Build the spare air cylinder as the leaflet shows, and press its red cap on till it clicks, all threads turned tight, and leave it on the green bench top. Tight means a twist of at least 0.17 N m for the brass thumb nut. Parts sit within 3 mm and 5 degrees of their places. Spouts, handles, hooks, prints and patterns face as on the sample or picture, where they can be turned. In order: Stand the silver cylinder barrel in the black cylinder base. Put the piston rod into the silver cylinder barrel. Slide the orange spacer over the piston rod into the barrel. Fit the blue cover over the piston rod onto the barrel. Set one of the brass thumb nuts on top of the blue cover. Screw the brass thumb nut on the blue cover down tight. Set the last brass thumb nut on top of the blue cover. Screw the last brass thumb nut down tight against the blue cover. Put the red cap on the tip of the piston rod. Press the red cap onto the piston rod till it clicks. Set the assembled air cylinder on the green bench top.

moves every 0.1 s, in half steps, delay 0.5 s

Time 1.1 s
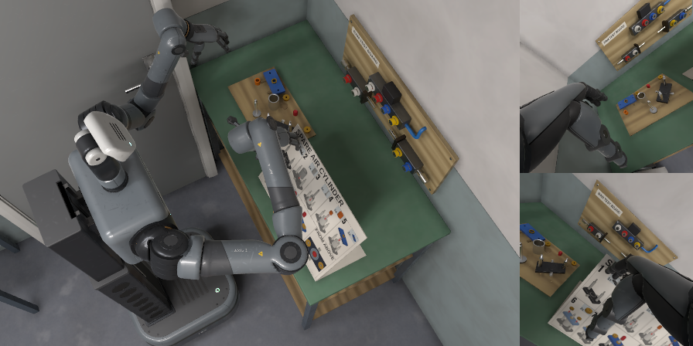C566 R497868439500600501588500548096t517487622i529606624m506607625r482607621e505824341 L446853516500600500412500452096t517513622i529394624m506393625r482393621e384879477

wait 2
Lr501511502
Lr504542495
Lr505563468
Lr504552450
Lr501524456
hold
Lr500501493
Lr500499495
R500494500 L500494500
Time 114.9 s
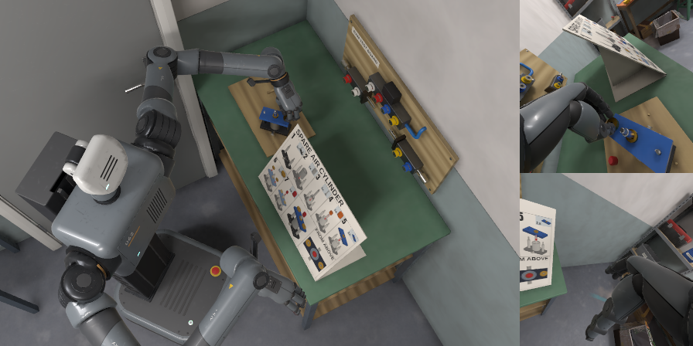C566 R500860327500600500591500459096t517487622i529606624m506607625r482607621e427816261 L507905487500600500442500581009t517466624i525440625m506441625r487460567e413831491

L498526504
L496528505501510502500
L496530505500526503500m500498502
L498532504501560504500
L498532504501594504500m500497503
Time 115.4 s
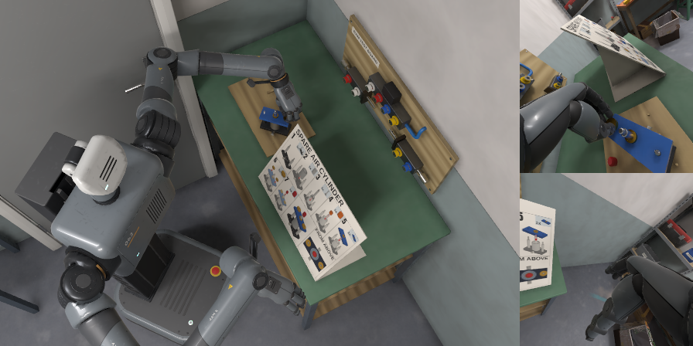C566 R500860326500600501591500459096t517487622i529606624m506607625r482607621e427816261 L508906486501600500442501581008t517466624i525440625m506442623r487460567e413832491

L500532503500612503500
L501530504498610504500t496501501i500501500m500494504e603504485
L502530503498580504500t494502501m500492504
L504530502498546504500t492502501m500490505
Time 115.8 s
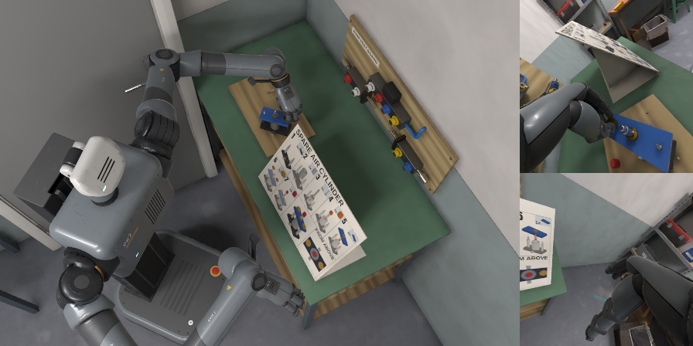C566 R500860326501600501591500459096t517487622i529606624m506607625r482607621e427816261 L508906486501600501454500589007t518465623i525440625m506443623r487460567e416833491

L503530500498522501500t490504502m500489506
Lt489505501i500502500m500488506
R507502503 L504530499t488505501m500487507
Lt487506500m500486506
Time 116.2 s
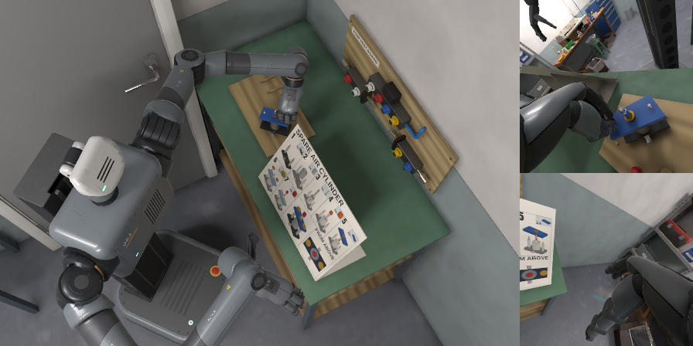C566 R499860326501600501591500459096t517487622i529606624m506607625r482607621e427816261 L507906487501600501528499596004t523463623i525440625m506446622r487460567e435833490

L504530499497496502500t487506500
L504526499497480502500t490506500i500502499m500484507
R509502506 L503520500498462501500t493507501m500483507
L500514500498466501500i500501499m500482507
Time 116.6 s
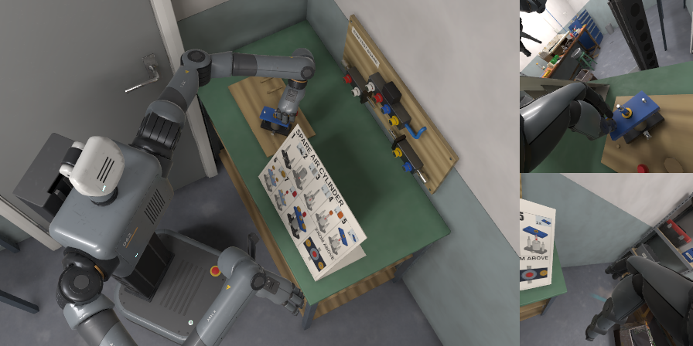C566 R499860326501600501591500459096t517487622i529606624m506607625r482607621e427816261 L507906487501600501541499591003t522463623i525441625m506446622r487460567e440833489

L501506502498478501500t498506502m500482508
L503498500t503502501m500483507
L503494498t507497500m500484506
L502496496t507496499i500499500
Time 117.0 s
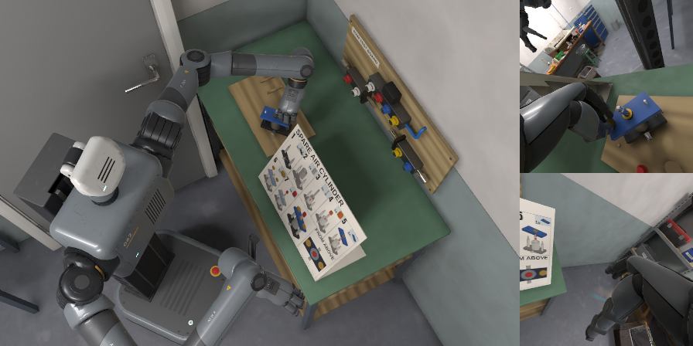C566 R500860326501600501591500459096t517487622i529606624m506607625r482607621e427816261 L507906487500600501532499595004t512463623i525442625m506445622r487460567e439833489

Lm500498500
R498500501 L498500501m500511496
L497500502t501499500m500513496
L498500501500496500500m500509496
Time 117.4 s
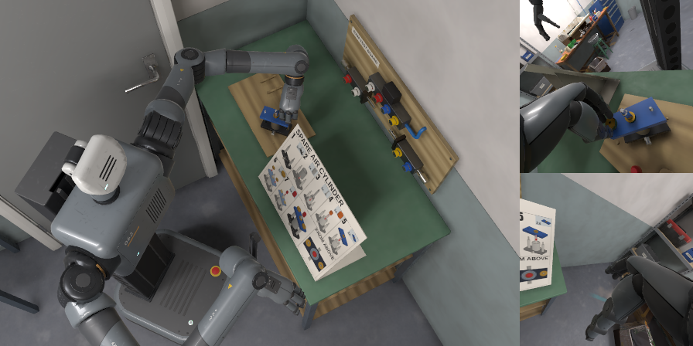C566 R500860327500600500591500459096t517487622i529606624m506607625r482607621e427816261 L507905487500600500518500598014t510470624i525442624m506437627r487460567e434833490

L500502500500484500500m500504498
L500504500500468500500e474496504
L497502500500446500500
L499500498500430500500
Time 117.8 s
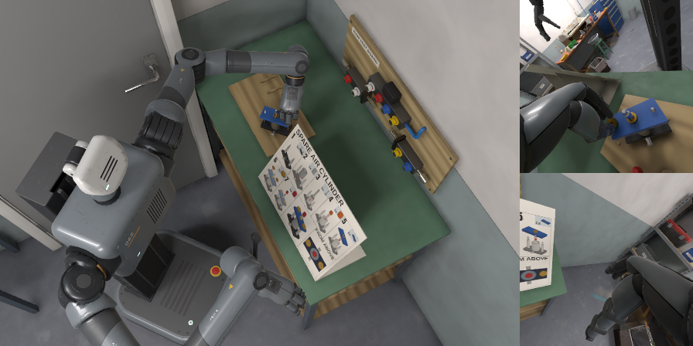C566 R500860326500600501591500459096t517487622i529606624m506607625r482607621e427816261 L508904487500600500518500598012t516466623i525441624m506434627r487460567e434833490

R497500500 L497500500499424498500
L498500501499426498500
L500500500499444498500e446490500
L499500498499464498500
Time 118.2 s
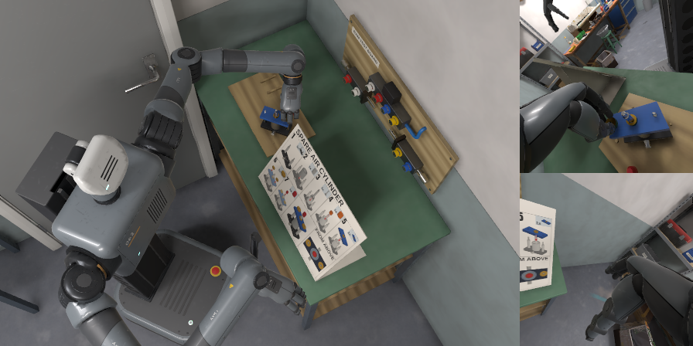C566 R501860327500600500591500459096t517487622i529606624m506607625r482607621e427816261 L508905487500600500501500600008t517465624i525441624m506441624r487460567e431832491

R502500499 L500500500500482500500
hold
hold
hold
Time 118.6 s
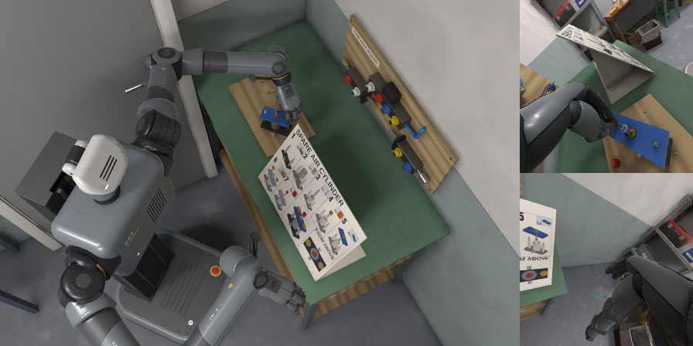C566 R500860327500600500591500459096t517487622i529606624m506607625r482607621e427816261 L507905487500600500449500586008t517465624i525441624m506441624r487460567e416832491

hold
L499510498
L499518498
L498522501i500500501
L498530504501502502500
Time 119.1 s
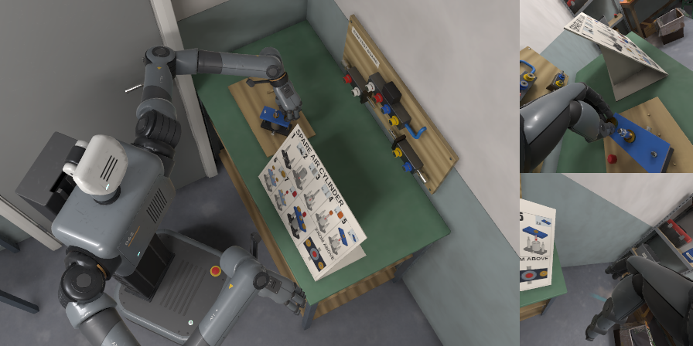C566 R500860327500600500591500459096t517487622i529606624m506607625r482607621e427816261 L507905487500600500439500579008t517465624i525441624m506441624r487460567e412831491

L496532505501510502500i500497502
L496534508501524504500m500497502
L496536508501560504500i500494503
L495536506502596503500i501493503e591512496
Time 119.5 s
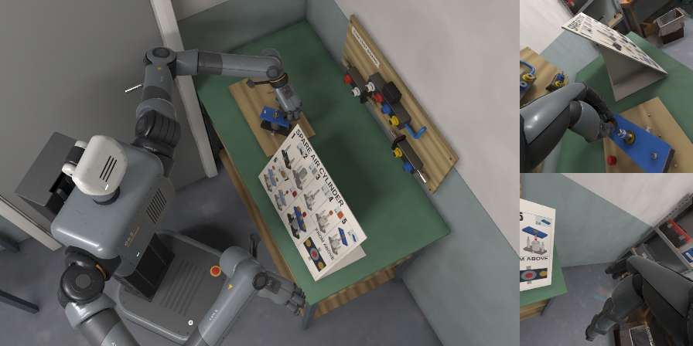C566 R500860326500600501591500459096t517487622i529606624m506607625r482607621e427816261 L507906486501600500439501580007t517465624i524443623m506442624r487460567e412831491

L495538506503612505500m500496502e607506492
L493536507503610505500i501491503m500500499e601504487
L493534507501580504500m500501499
L496534508500546503500t497500500
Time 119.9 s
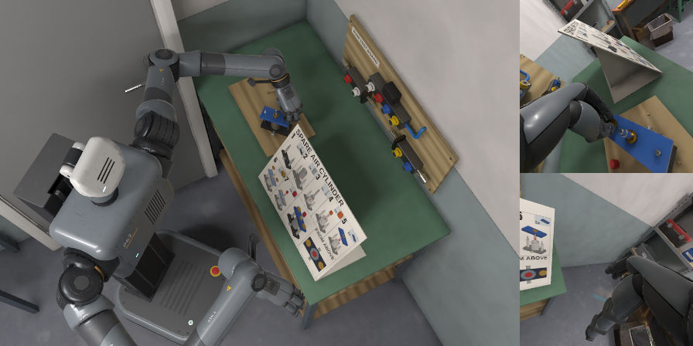C566 R500860326501600501591500459096t517487622i529606624m506607625r482607621e427816261 L508906486501600500451501587006t517466624i524445623m506443624r487460567e415833491

L498532504498520501500
Lt496503501
L495532503t495503501i500502499m500502500
Lt494504501i500503499
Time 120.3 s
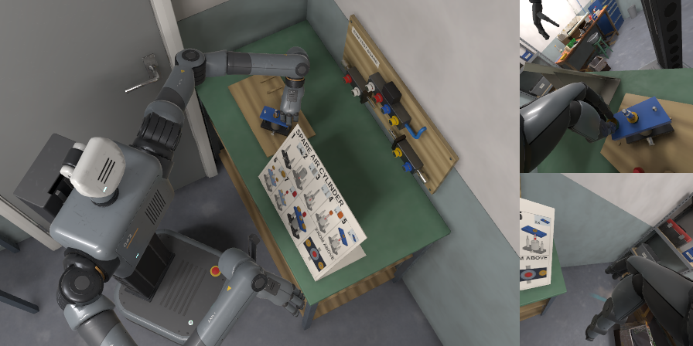C566 R500860326501600501591500459096t517487622i529606624m506607625r482607621e427816261 L508906486501600501526499597008t519464623i525440625m506440625r487460567e435833490

L496532505498498504500i500503499
L496528505497480502500t493505502i500504499m500502500
L496522505497464502500m500503500
L498514504497466502500t493505502i500505499
L500506503497480502500t494506501
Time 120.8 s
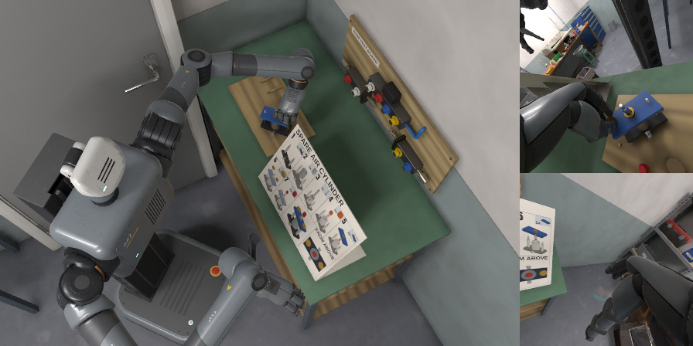C566 R500860326501600501591500459096t517487622i529606624m506607625r482607621e427816261 L508906487501600501538498593008t520463623i525436626m506440625r487460567e439833489

L500498503498490501500i500504499
L502492503t497506501i500502499m500504498
L501492502t500504501i500499500
Lt504499500
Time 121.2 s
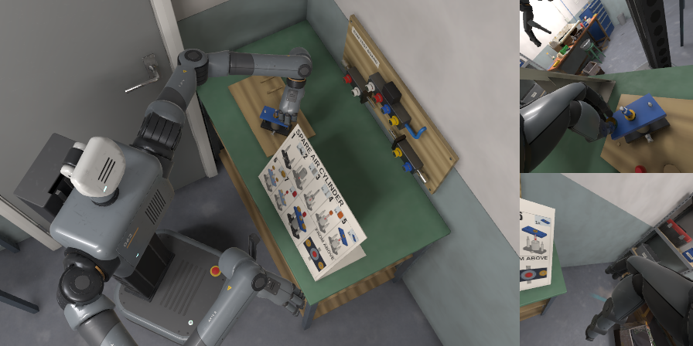C566 R500860326501600501591500459096t517487622i529606624m506607625r482607621e427816261 L508906487501600501525499597008t517463623i525438625m506440625r487460567e436833490

Lt505497499m500499500
Lt504496499m500498501
hold
hold
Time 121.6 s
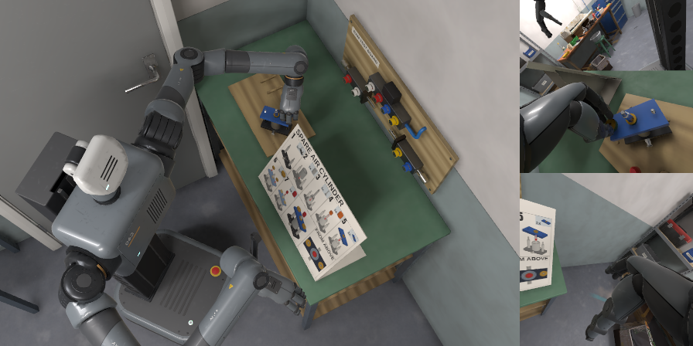C566 R501860327500600500591500459096t517487622i529606624m506607625r482607621e427816261 L508905487500600500515500599010t512468624i524443624m506441625r487460567e433832490

L500502500m500499500
hold
hold
hold
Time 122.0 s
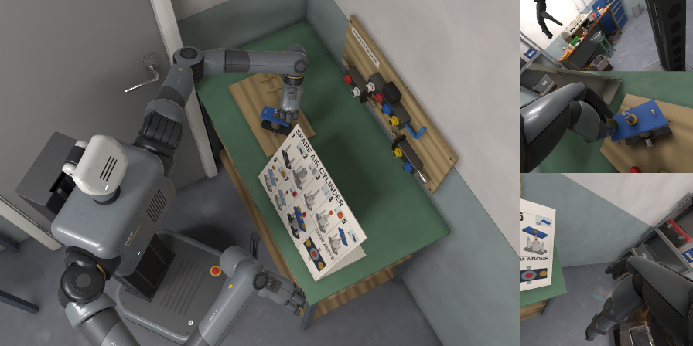C566 R500860327500600500591500459096t517487622i529606624m506607625r482607621e427816261 L507904487500600500515500599008t516467624i525441624m506442624r487460567e433832490

L500502500500486500500
L500504500500468500500
L498502501500448500500e455498505
L497500500499436498500
L497500500499430498500
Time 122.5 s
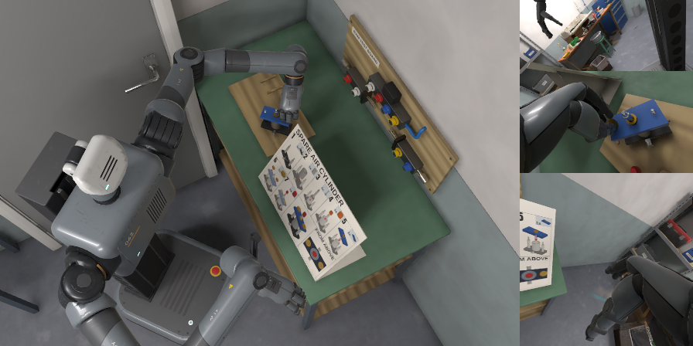C566 R500860327500600500591500459096t517487622i529606624m506607625r482607621e427816261 L507905487500600500515500599008t517466624i525441624m506441625r487460567e433832490

L498500501500432500500
L498498501500448500500e451490501
L499500498499466498500
L500500500499482498500
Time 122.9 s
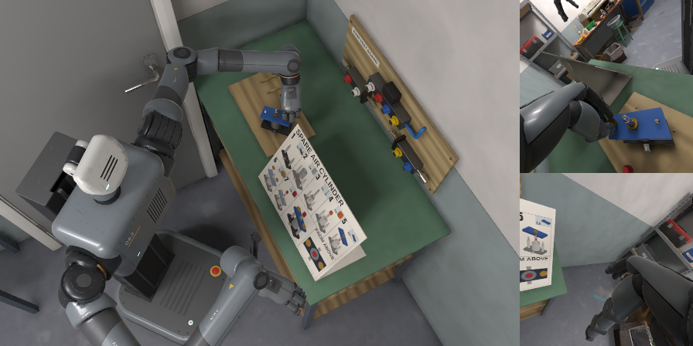C566 R501860327500600500591500459096t517487622i529606624m506607625r482607621e427816261 L508905487500600500486500599008t517466624i525441625m506441625r487460567e428832491

hold
hold
hold
L503500500
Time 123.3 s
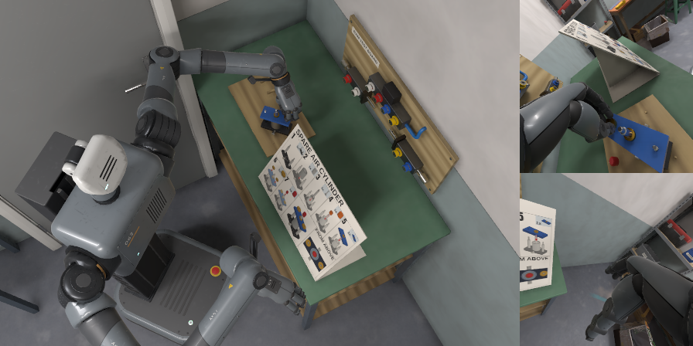C566 R500860327500600500591500459096t517487622i529606624m506607625r482607621e427816261 L507905487500600500445500584008t517466624i525441625m506441625r487460567e415831491

L502502503
L501510502
L500518500
L498526501
L498532504501502502500i500497501
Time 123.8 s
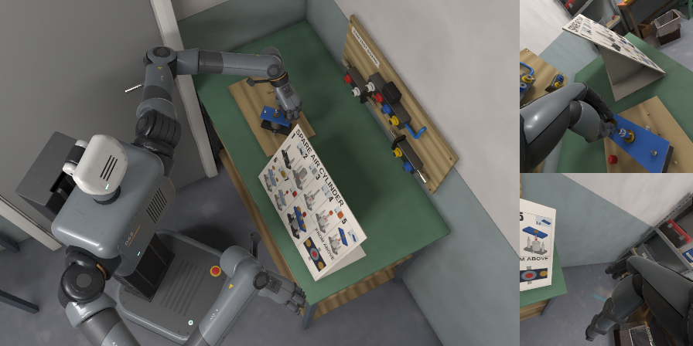C566 R500860327500600500591500459096t517487622i529606624m506607625r482607621e427816261 L507905487500600500441500581008t517466624i525441625m506441625r487460567e413831491

L496536505501510504500i500496502
L497536507501524504500i500495502m500497502
L496538508501560504500i501494503m500496502e558512498
L495540506502596503500i501493503e591512496
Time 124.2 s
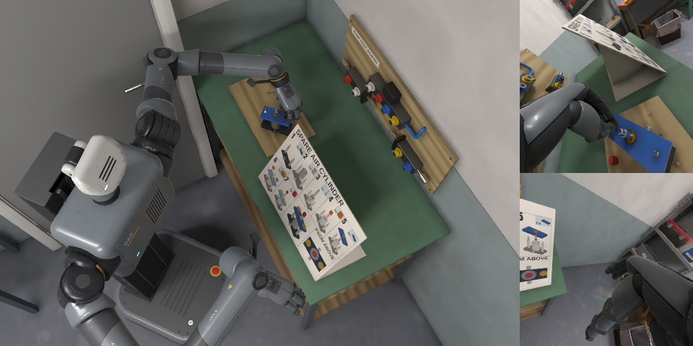C566 R500860326501600501591500459096t517487622i529606624m506607625r482607621e427816261 L508906487501600500441501581006t517466624i524444623m506443624r487460567e414832491

L495540506502612503500t498499500i501492503m500495502e605510489
L493540507503608505500i501490503m500499500
L497536507501580504500t496499500m500501499
L500536503497546502500i500499500m500502499
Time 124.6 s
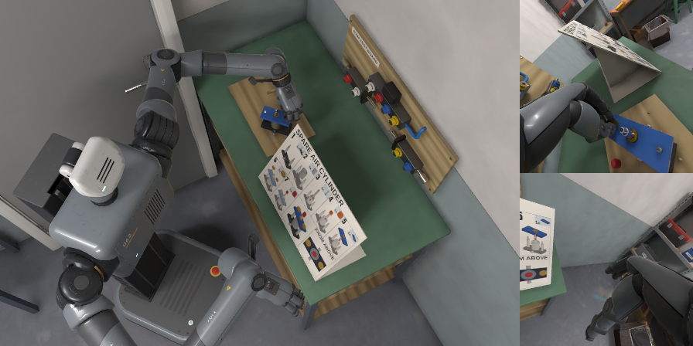C566 R499860326501600501591500459096t517487622i529606624m506607625r482607621e427816261 L508906486502600500453501588006t518466624i524445623m506443623r487460567e417833491

L500534503497522502500t495502501i500501500
R506502505 L505506504500500500500t493504501i500503499m500504499
R506502505 Lt492504501i500504499
Lt493504501i500504499m500504499
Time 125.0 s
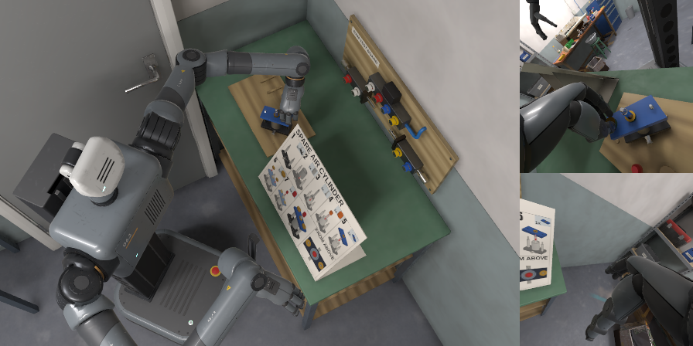C566 R499860326501600501591500459096t517487622i529606624m506607625r482607621e427816261 L508906487501600501527498596009t520463623i525437626m506439625r487460567e436833490

Lt496504501i500504499m500504499
hold
R504502502 L500508503498500501500t498504501i500504499m500504499
L501506504
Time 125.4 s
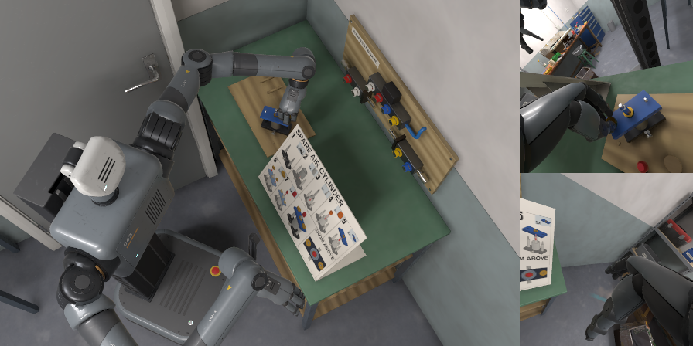C566 R500861326500600501591500459096t517487622i529606624m506607625r482607621e427816261 L509906488501600502538498593009t517464623i525437625m506439625r487460567e440833489

L500504503t499503501i500504500
L498502501i500503499m500503498
L498502501t500502500i500503499m500503498
Lt501508500i500496499m500496499
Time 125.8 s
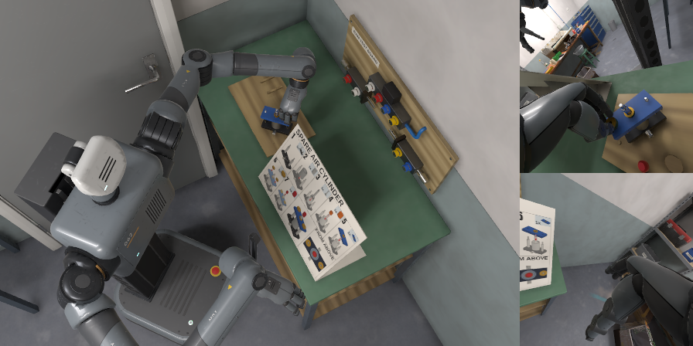C566 R500860326501600501591500459096t517487622i529606624m506607625r482607621e427816261 L509906488501600501538498593009t515465624i525439625m506441625r487460567e440833489

Lt501514499i501488500m500489499
Lt501517499i501484500m500486499
Lt501508499i501490500m500490500
Lt501500500i500496500m500496501
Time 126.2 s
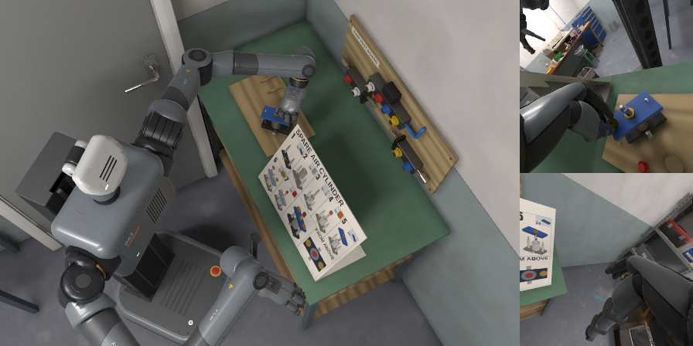C566 R500861327500600500591500459096t517487622i529606624m506607625r482607621e427816261 L508905488501600501537499593008t514467624i524442624m506442625r487460567e440832489

hold
Li500501501
Lt501498500
hold
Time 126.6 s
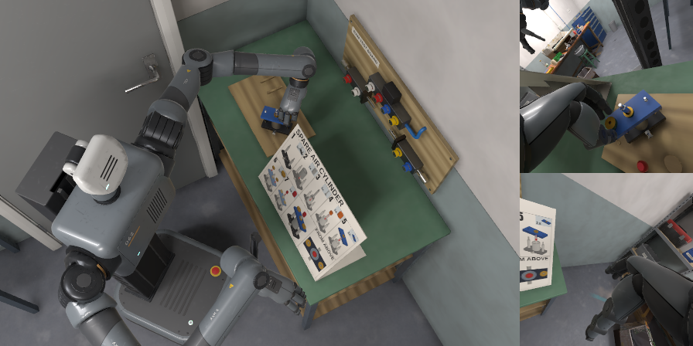C566 R501861327500600500591500459096t517487622i529606624m506607625r482607621e427816261 L509906488501600501537499593034t516480623i526430624m506430623r487460567e440832489

hold
L500492500
L502486499
L500484497
L499484498
hold
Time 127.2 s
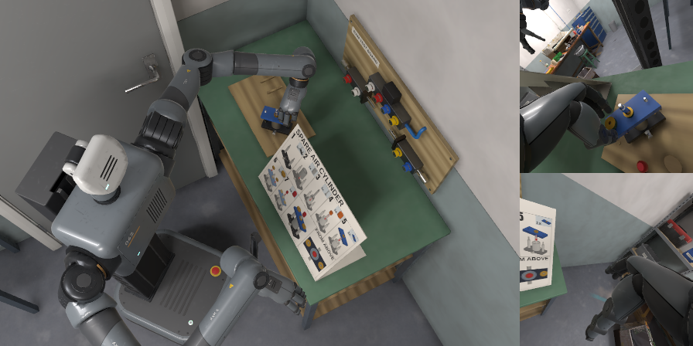C566 R501861327500600500591500459096t517487622i529606624m506607625r482607621e427816261 L508906488501600501537499593033t517478623i526429625m506429624r487460567e439832489

hold
hold
L500510503
L496518505498500501500
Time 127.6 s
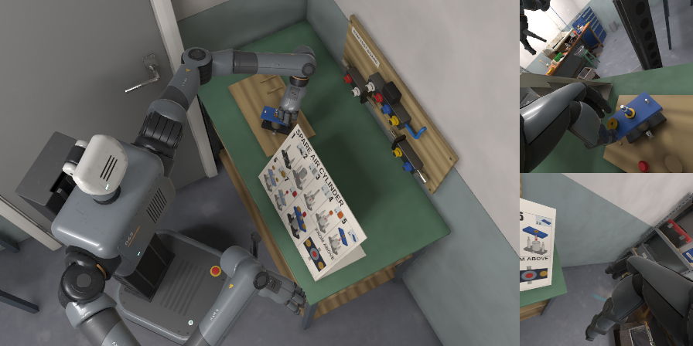C566 R501861327500600500591500459096t517487622i529606624m506607625r482607621e427816261 L509904488501600501537499593032t517478623i526429625m506429624r487460567e439831489

L495524503
L498524501
L500514500
hold
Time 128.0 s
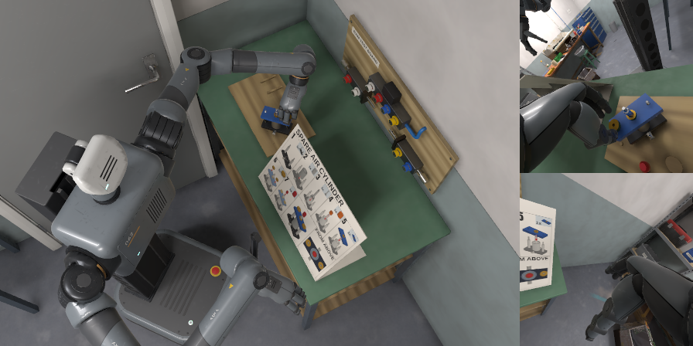C566 R501861327500600500591500459096t517487622i529606624m506607625r482607621e427816261 L508902488501600501537499593032t517478623i526429625m506429624r487460567e439831490

hold
Lt500496500i499506499m500504500
L500500500
Lt500496500i499506500m500505500
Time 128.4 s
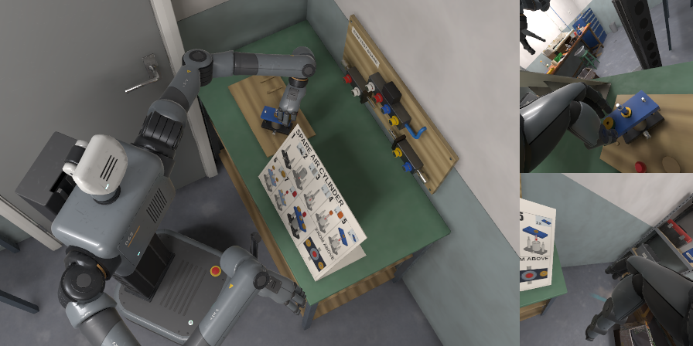C566 R501861327500600500591500459096t517487622i529606624m506607625r482607621e427816261 L508907489500600500538500593032t517478623i526429625m506429624r487460567e440833489

Lt500497500i500504500m500505500
Lt500497500i500504500m500504500
Lt500497500i500505500m500502500
Lt500496500i500499500m500499500
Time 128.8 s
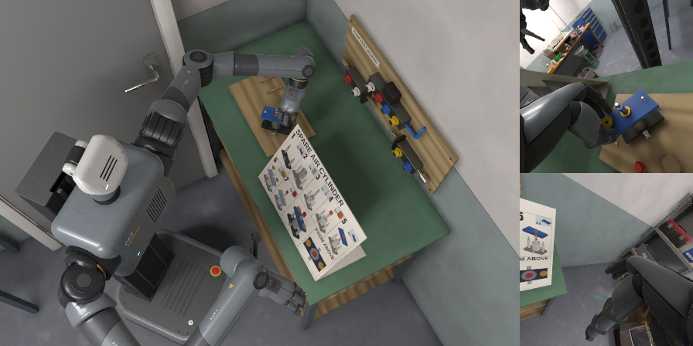C566 R501861327500600500591500459096t517487622i529606624m506607625r482607621e427816261 L508907488500600500538500593028t517476623i525432625m506430624r487460567e440834488

Lt500494499i500503499m500504499
Lt502481494i499510497m500511496r500500498
Lt503469487i499517494m500517493r500500497
Lt504467485i499518493m500518492
Lt504467485i498519493m500519492r500500497
Lm500519491r500500497
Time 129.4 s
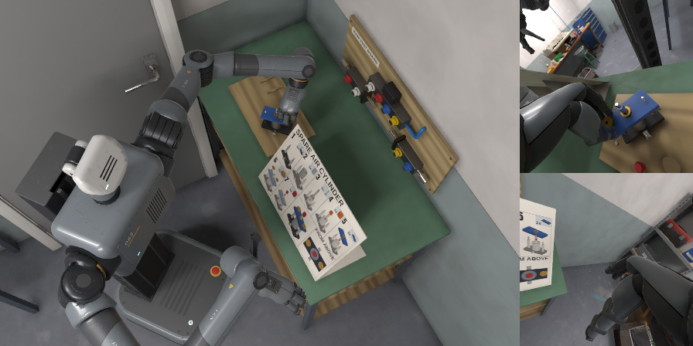C566 R500861327500600500591500459096t517487622i529606624m506607625r482607621e427816261 L508907488500600500538500593019t517471624i525437625m506434625r487460567e440834488

Lt503468485r500500497
Lr500500497
L502504499
L502508499r500499497
R499500498 L502514499
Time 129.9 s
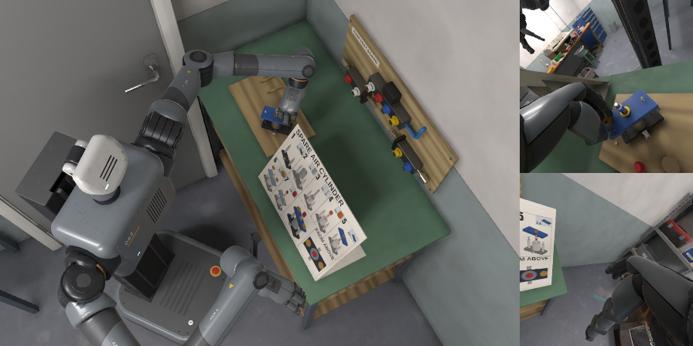C566 R500861327500600500591500459096t517487622i529606624m506607625r482607621e427816261 L508908488500600500537500593014t518468623i525439624m506436624r487460563e440834488

L502516499
L501518502m500518492r500499499
L501520502
L501520502
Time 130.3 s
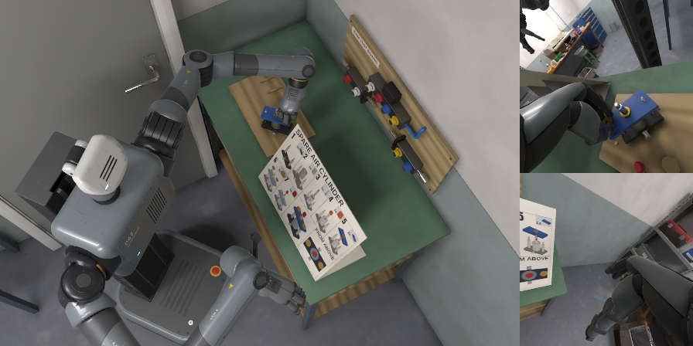C566 R500861327500600500591500459096t517487622i529606624m506607625r482607621e427816261 L508908488500600500537500593014t518468623i525440625m506436625r487460560e440834488

L501520502
R505500504
hold
hold
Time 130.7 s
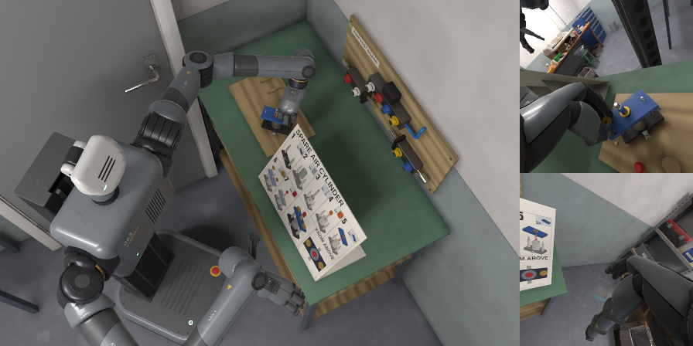C566 R500860326501600501591500459096t517487622i529606624m506607625r482607621e427816261 L508908488500600500537500593014t518469623i525440624m506437624r487459557e440834488

L503520500501512502500
L503520500501524502500
L503520500500534500500
L501520502500540500500
L501520502500542500500
L501520502501542502500
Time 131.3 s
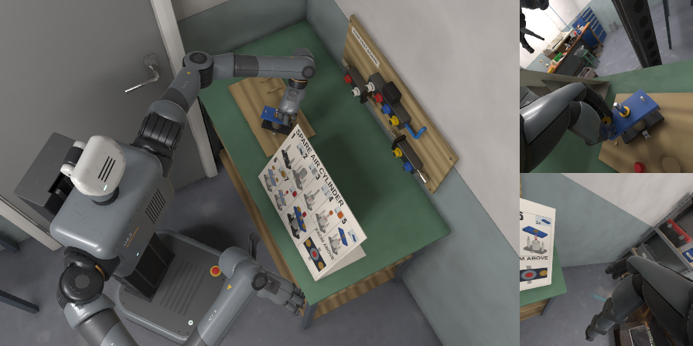C566 R500860326501600501591500459096t517487622i529606623m506607625r482607621e427816261 L508908488500600500538500592013t518469623i525441624m506437624r487458557e441834488

L501520502500534500500
R505502504 L504518499500524500500
hold
hold
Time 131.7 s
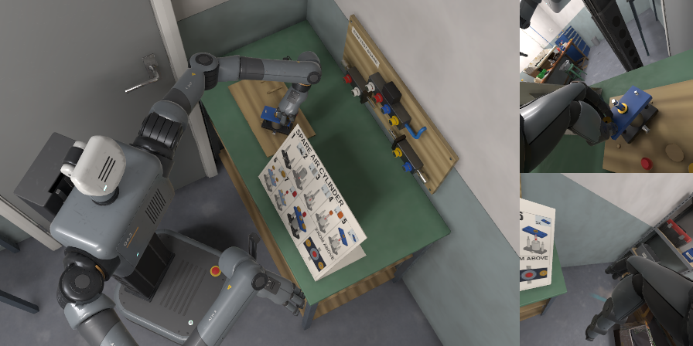C566 R500860326501600501591500459096t517487622i529606624m506607625r482607621e427816261 L508908488500600500560500580012t522468623i525441624m506438623r487458557e445835487

L503516498498502501500
hold
R504500499 Lt499470486i499510495m500516493r500499499
hold
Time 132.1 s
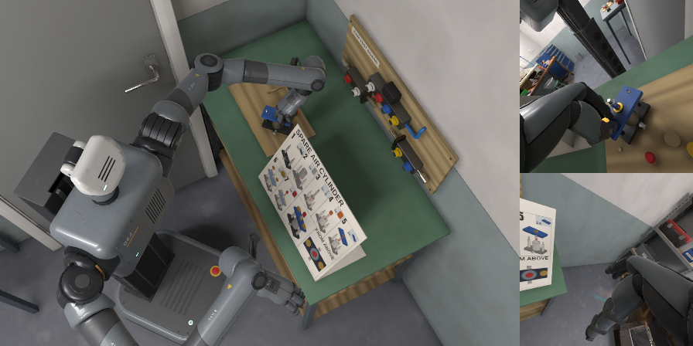C566 R500860327501600501591500459096t517487622i529606624m506607625r482607621e427816261 L508909489500600501576500565007t523466622i524446623m506438623r487458557e448835486

hold
R504502502 L502512496
L504508495
L505504497
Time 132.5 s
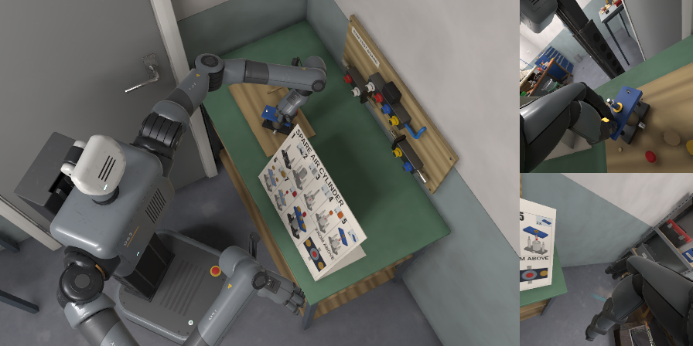C566 R500860327501600501591500459096t517487622i529606624m506607625r482607621e428816261 L508909489500600500577500564006t523465622i524447622m506438623r487458557e448835485

L503500498e501490502
L502500499t498475488i499509496m500517493e498490504
R501500502 L498500501t500481491m500507498e498494501
Lt500487495i499512497m500502501e496500501
Lt501484492i499514495m500503499
